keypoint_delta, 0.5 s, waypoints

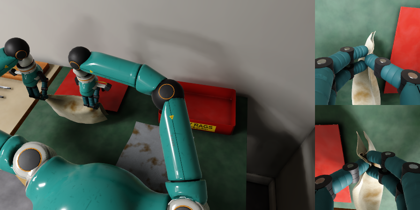R -231 752 666, 1 99 10, -21 10 -97, 0, tips 0 -7 143, 12 7 146, -12 5 147. L -440 752 710, 2 99 10, 20 -10 97, 0, tips 0 5 143, 12 -7 146, -12 -7 146. Base. Camera 924, 1 75 66, 100 -1 0

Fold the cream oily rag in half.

R503546516505496517505499517t500502499i500496498m500494498 L502546514505496519505499519t500498499i500504498m500505497
